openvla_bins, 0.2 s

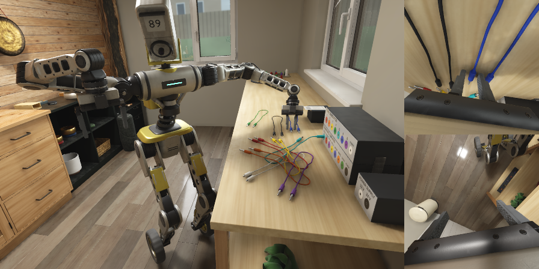R -304 -18 734, 6 92 38, 85 -25 47, 110. L 493 -39 1286, -9 99 -7, 95 6 -31, 28. Base. Camera 507, -6 -92 -38

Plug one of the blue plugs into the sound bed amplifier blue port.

128 128 128 128 128 128 255 128 128 128 128 128 128 0 128 128 128
